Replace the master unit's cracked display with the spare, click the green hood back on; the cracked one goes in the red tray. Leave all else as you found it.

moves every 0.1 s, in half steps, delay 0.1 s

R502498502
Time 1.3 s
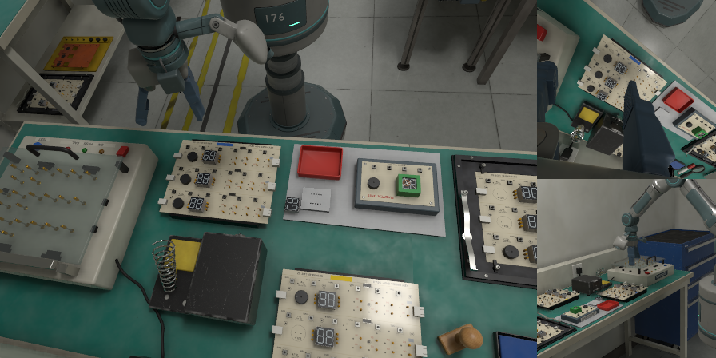C562 R449623350501600500599499516090e467504427

R510498500497500495500
R523500496493500491497
R539504494486502484500
R558508491481504477497
R570512487479504473500
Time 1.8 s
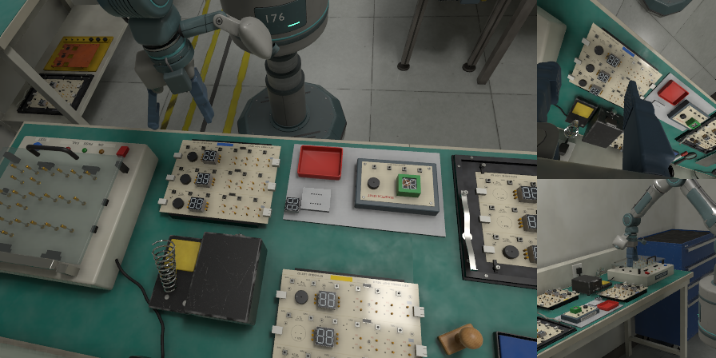C562 R457624348512599491598489515084e467503429

R580514484476504474496
R589516480473508476500
R597514478472510479496
R601516477474510485500
R601518478475512492496
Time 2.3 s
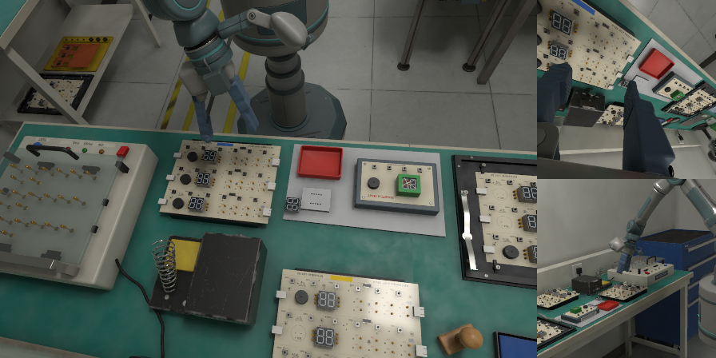C562 R478628342529591470596474513076e471502429

R600518478478512499500
R600518478483510505497
R598520480486510511500
R598520481491508514496
R598518479490508514500
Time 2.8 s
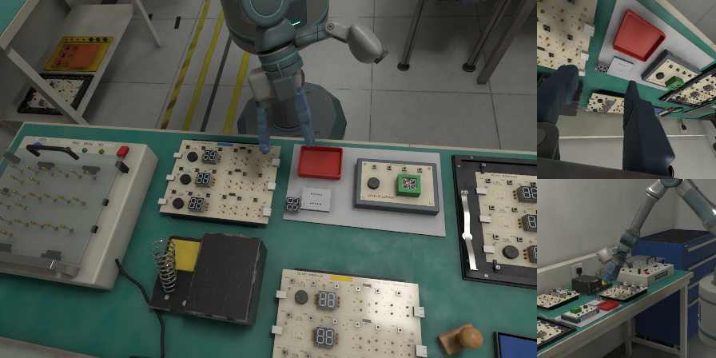C562 R505635336522586453598479507066e485504426

R598516477488510514496
R590516478488510512500
R582510479487508510500
R576508480485508508496
R582510480485510506500
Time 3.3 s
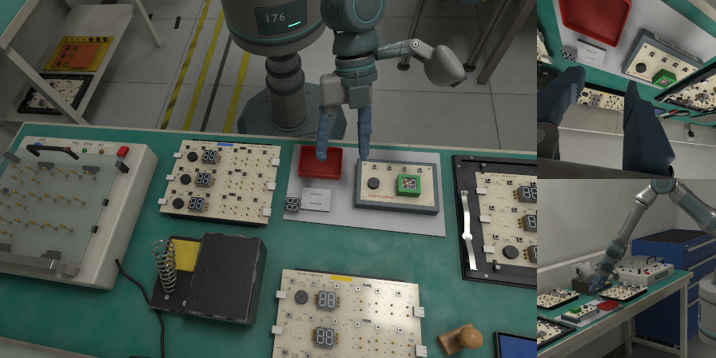C562 R529640330507583445600491500058e504510423

R590512476483512506497
R590514477483514510500
R582514481487514510500
R561510487493512507500
R539506492496508504500
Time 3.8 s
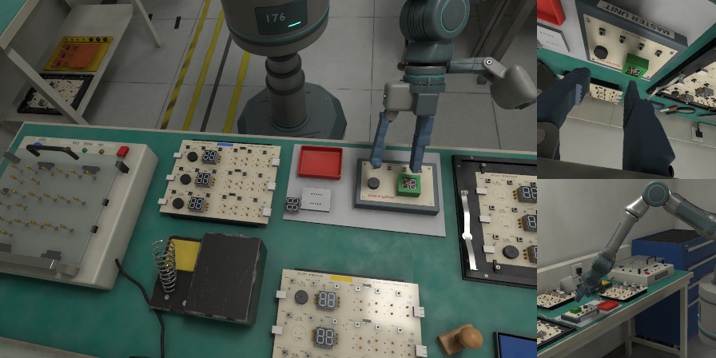C562 R552645324493576435599499488054e524522421

R518502498
R504498502
hold
hold
hold
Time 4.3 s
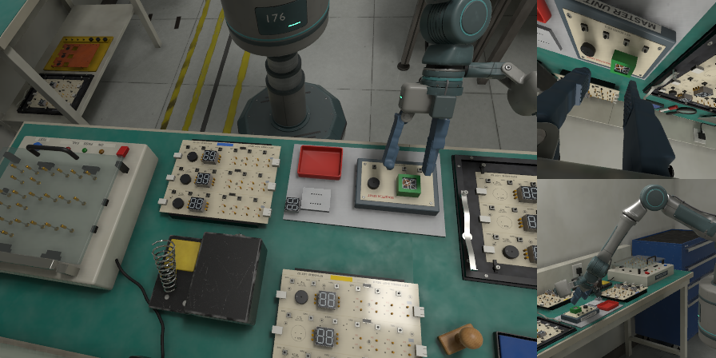C562 R556645323490575434599500485055e528526421

hold
R496496502
R494494503
hold
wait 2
R507522487
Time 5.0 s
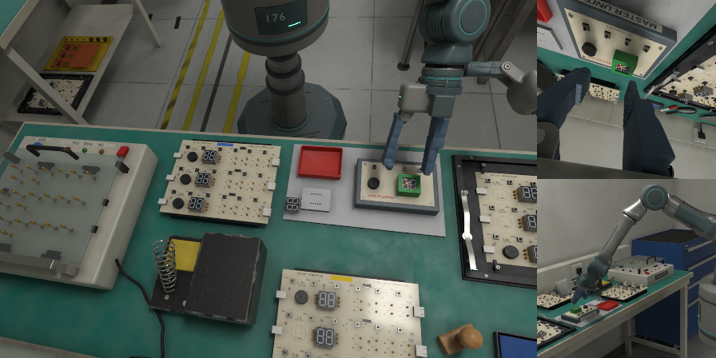C562 R555645323490575434599500486055e528525421

R514544476
R508546479
R499528488
R494514497
R492508499
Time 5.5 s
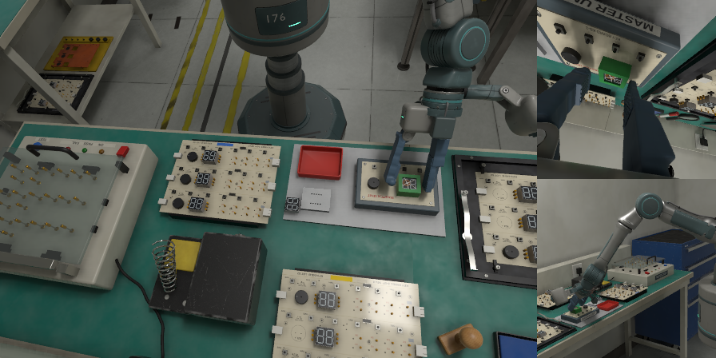C562 R557654319490575435599500485055e530534417

R494504499
R496504498
hold
hold
hold
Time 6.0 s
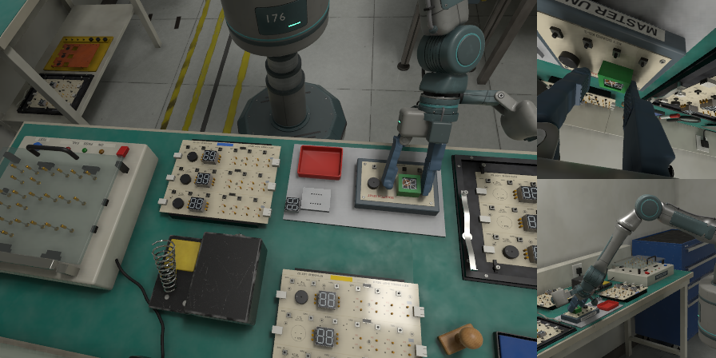C562 R556656318490575434599500485055e530535416

hold
R498498502500500500482
hold
hold
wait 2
R500496502500500500493
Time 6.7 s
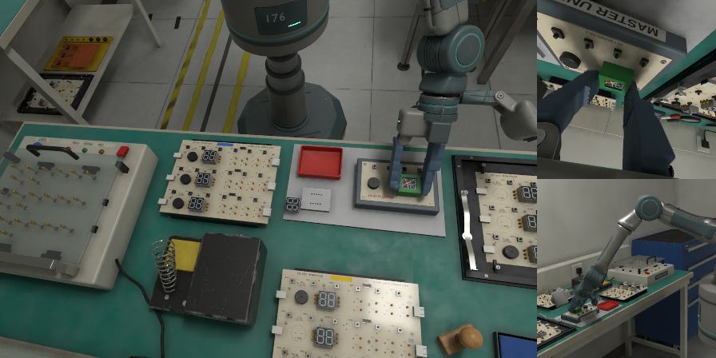C562 R556656318490575435599500485041e530535415

hold
hold
R500492502
R500486502
R500480502
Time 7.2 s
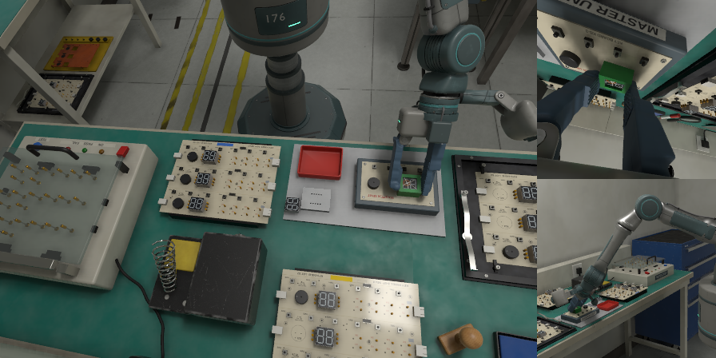C562 R556655318490575435599501485040e530535416

R500474502
R498470502
R496476502
R496484500
hold
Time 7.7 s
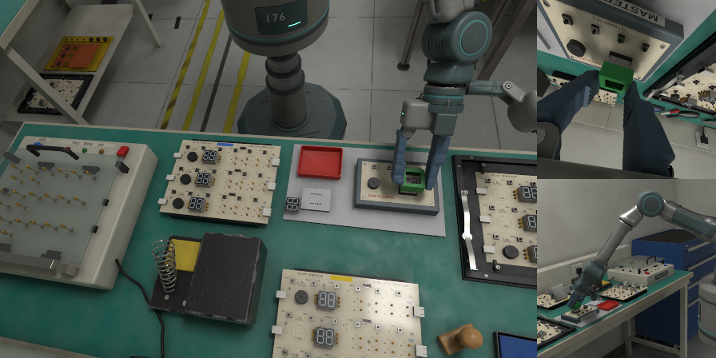C562 R556650318490575435599500485040e529532417

hold
hold
R479494490
R457492474
R434492456
R418494445
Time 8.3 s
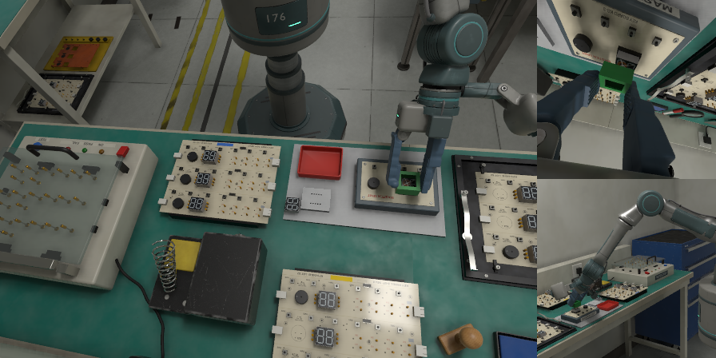C562 R552649315490575435599501485040e527531416

R412500442
R410504441
R412508440500502500500
R418514446
R442532464
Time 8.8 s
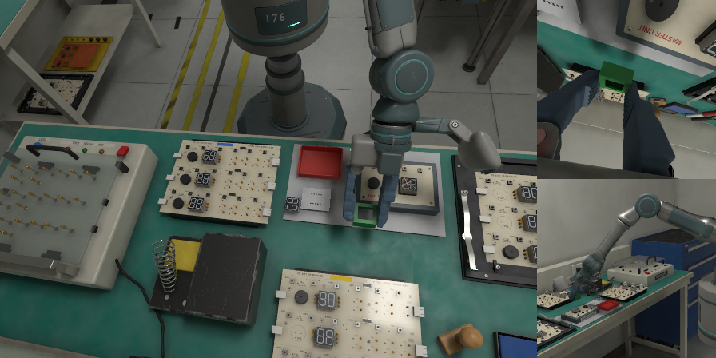C562 R530650299490575435599500485040e513535408

R468550481
R489552493
R498542500
R500528504
R500516504
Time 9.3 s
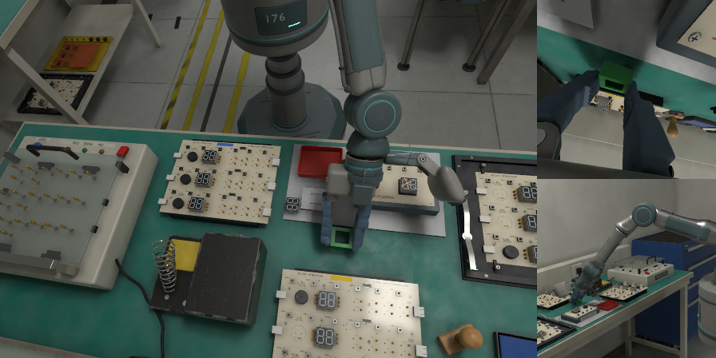C562 R521662293489575435599501485040e510545402

hold
R498500504
R498500504500500498500
hold
hold
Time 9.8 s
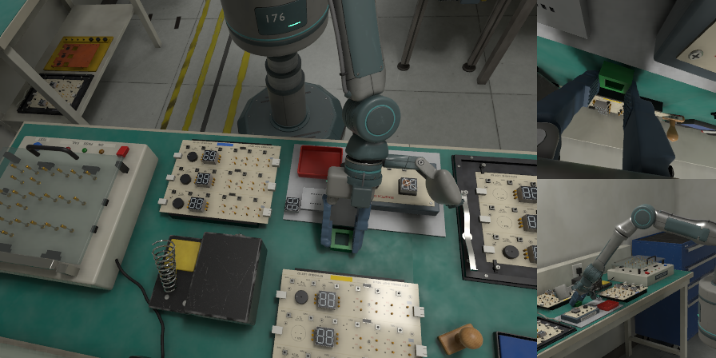C562 R521664293490575434599500485040e510547401

R498500502
R498498502500500500512
hold
hold
hold
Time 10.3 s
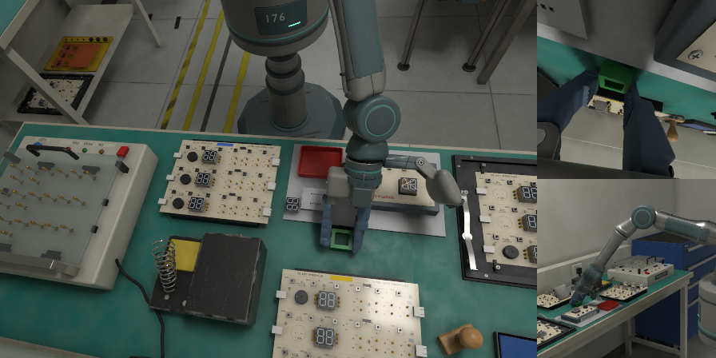C562 R521664293489575434599501485050e510547401

hold
hold
R498496502
hold
R500490504
R505480506
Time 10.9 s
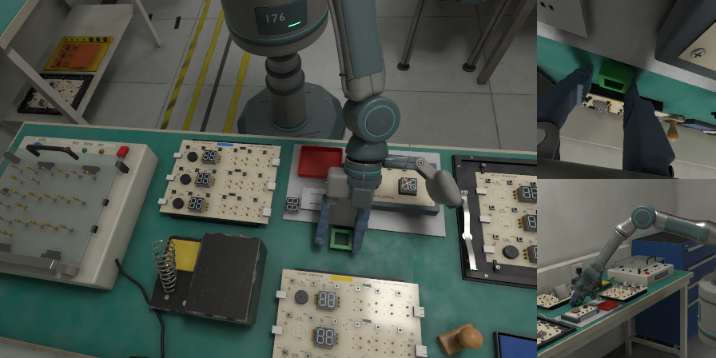C562 R521664293490575435599500485052e510547401

R505460508
R504442514
R515428527
R533426541500500500496
R556452554
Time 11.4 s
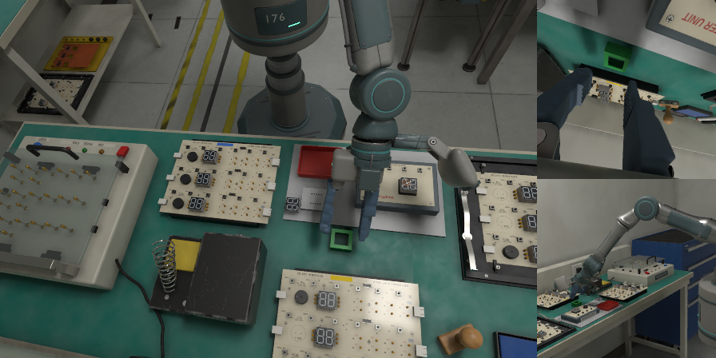C562 R526648298490575434599500485050e511534407

R576482564500500500496
R582498569
R582498569500498500497
R578500564
R568500557
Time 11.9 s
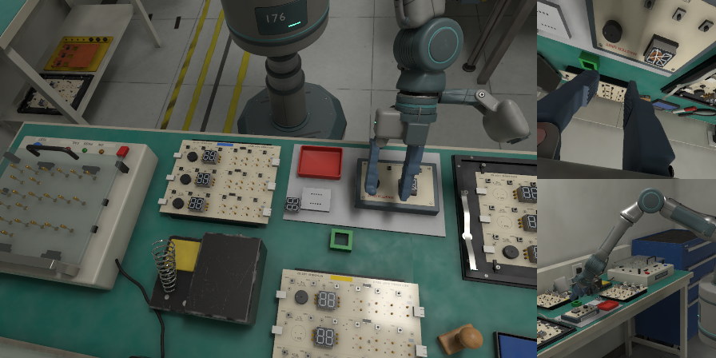C562 R545646313490575434599500486043e521529415

R551500545
R533498531
R516498515
hold
hold
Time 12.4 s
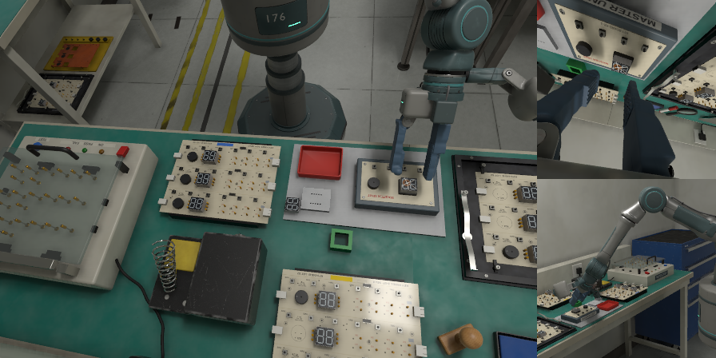C562 R556647322490575434599500485043e529527420

hold
R496512496
R495526492
R495532490
R495524490
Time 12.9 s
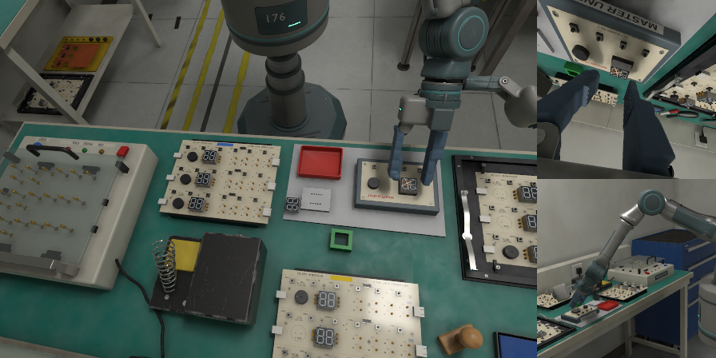C562 R556651320490575435599500485043e529530418

R495516494
R494510497
R494506501
R496504500
hold
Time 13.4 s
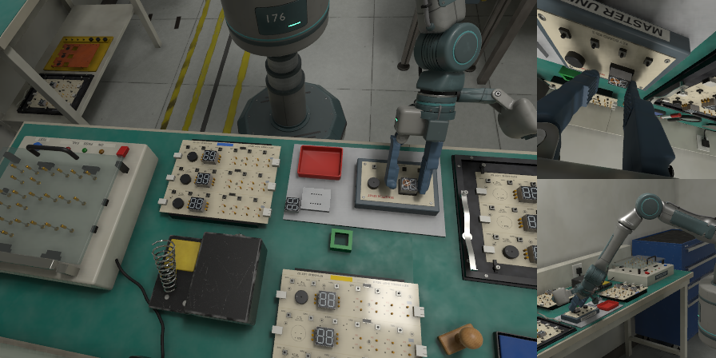C562 R555655319490575435599500485043e529534416

hold
R498498500500500498483
hold
hold
hold
R498498502498500500494
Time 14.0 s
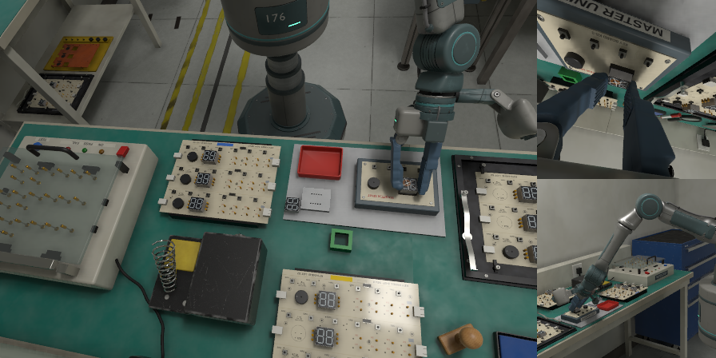C562 R555655319491575435599499485029e529534415

hold
R498498502500500500500
hold
hold
R498494502
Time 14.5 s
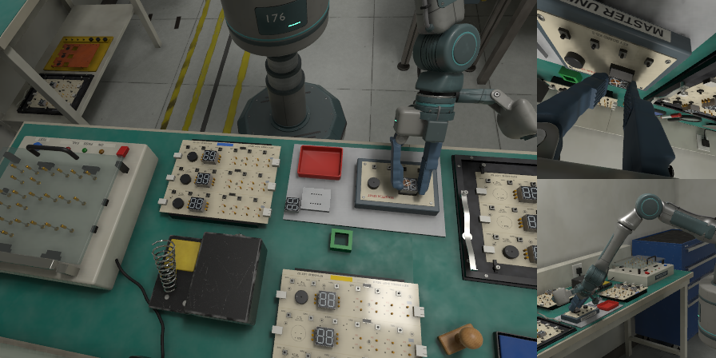C562 R555655319491575434599500485029e529534416

R498488502
R498478502
R498476502
R498482502
hold
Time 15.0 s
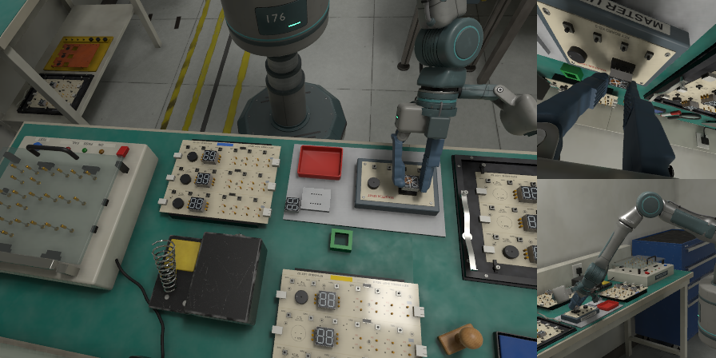C562 R555652319491575434599500486029e529532417

hold
hold
R481492510
R462488518
R441486529
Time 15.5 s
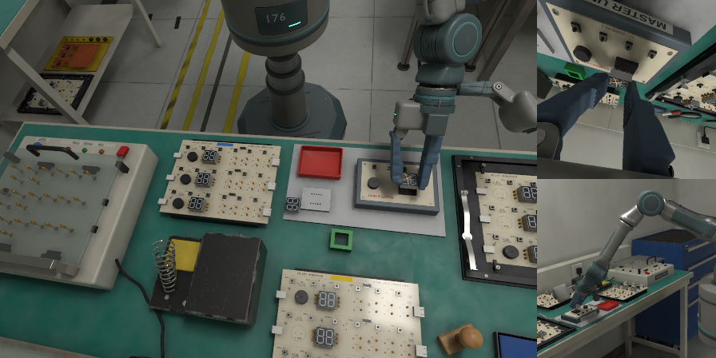C562 R553651320491575434599500486029e528531417

R428490535
R418494540
R414500542
R414502542
R416504540
